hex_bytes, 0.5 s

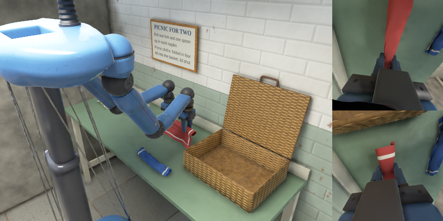R 99 809 1293, 0 100 0, -75 0 -66, 34. L -2 807 1409, 0 100 1, -75 0 -66, 21. Base. Camera 1772, -1 47 88, 100 3 0

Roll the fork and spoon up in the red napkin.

800800800800800800A7E800800800800800800CB87F97F2800
